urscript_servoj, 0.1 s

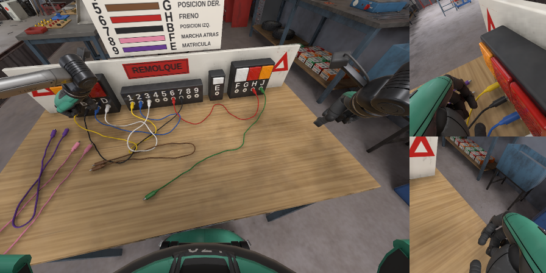R joints 114 92 -108 136 -129 81 -77, 437 -345 138, 20 17 -97, 64 -77 0, 13, tips 17 27 106, 18 67 108, 6 43 74, -10 40 66, -22 39 60. L joints 99 63 -104 96 -130 96 -41, 540 444 83, 28 9 -95, 16 -99 -5, 13, tips 17 -27 106, 18 -67 107, 7 -44 72, -10 -40 62, -22 -40 56. Torso joints 256. Base. Head 0 46. Camera 128 0 452, 61 0 -79, 0 -100 0
servoj([1.9979, 1.5992, -1.8931, 2.3696, -2.2573, 1.4103, -1.3506]) # right
rq_move(221) # right
set_thumb([0.017, 0.027, 0.106]) # right
set_index([0.018, 0.067, 0.108]) # right
set_middle([0.006, 0.043, 0.074]) # right
set_ring([-0.010, 0.040, 0.066]) # right
set_little([-0.022, 0.039, 0.060]) # right
servoj([1.7234, 1.1031, -1.8065, 1.6734, -2.2626, 1.6702, -0.7096]) # left
rq_move(220) # left
set_thumb([0.017, -0.027, 0.106]) # left
set_index([0.018, -0.067, 0.107]) # left
set_middle([0.007, -0.044, 0.072]) # left
set_ring([-0.010, -0.040, 0.062]) # left
set_little([-0.022, -0.040, 0.056]) # left
set_torso([0.256])
set_base([0.000, 0.000, 0.0000])
set_head([0.0001, 0.7987])

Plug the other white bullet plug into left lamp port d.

servoj([1.9966, 1.5971, -1.8944, 2.3640, -2.2573, 1.4071, -1.3522]) # right
rq_move(220) # right
set_thumb([0.016, 0.027, 0.106]) # right
set_little([-0.021, 0.039, 0.060]) # right
servoj([1.7036, 1.2029, -1.8029, 1.7136, -2.2853, 1.5867, -0.6937]) # left
set_thumb([0.017, -0.028, 0.106]) # left
set_index([0.018, -0.066, 0.107]) # left
set_middle([0.007, -0.044, 0.073]) # left
set_ring([-0.010, -0.039, 0.065]) # left
set_little([-0.022, -0.040, 0.057]) # left
set_base([0.000, 0.000, -0.0007])
